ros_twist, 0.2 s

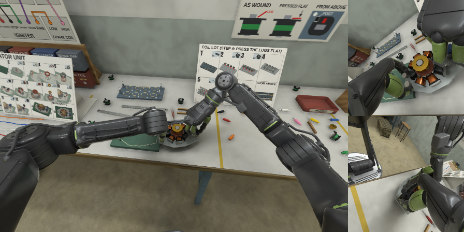R 481 -140 880, 0 1 -100, -39 92 1, 16, tips 14 30 124, 25 60 126, 5 63 125, -10 43 56, -22 42 51. L 499 3 856, -1 0 -100, -100 -4 1, 34, tips 15 -22 124, 24 -68 125, 6 -74 126, -10 -43 56, -22 -42 51. Base. Head -6 46. Camera 106 -10 1376, 69 -7 -72, -10 -100 0

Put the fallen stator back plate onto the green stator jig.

right_twist: {linear: {x: 0.018, y: 0.117, z: -0.002}, angular: {x: -0.01, y: -0.02, z: -0.15}}
right_gripper: {position: 0.001}
right_thumb: {thumb_x: 0.000, thumb_y: 0.000, thumb_z: 0.000}
right_index: {index_x: 0.000, index_y: 0.000, index_z: 0.000}
right_middle: {middle_x: 0.000, middle_y: 0.000, middle_z: 0.000}
right_ring: {ring_x: 0.000, ring_y: 0.000, ring_z: 0.000}
right_little: {little_x: 0.000, little_y: 0.000, little_z: 0.000}
left_twist: {linear: {x: 0.042, y: 0.109, z: -0.001}, angular: {x: 0.00, y: 0.00, z: -0.15}}
left_gripper: {position: 0.019}
left_thumb: {thumb_x: 0.000, thumb_y: 0.000, thumb_z: 0.000}
left_index: {index_x: 0.000, index_y: 0.000, index_z: 0.000}
left_middle: {middle_x: 0.000, middle_y: 0.000, middle_z: 0.000}
left_ring: {ring_x: 0.000, ring_y: 0.000, ring_z: 0.000}
left_little: {little_x: 0.000, little_y: 0.000, little_z: 0.000}
cmd_vel: {linear: {x: 0.000, y: 0.000}, angular: {z: 0.00}}
head: {pan: 0.00, tilt: 0.00}
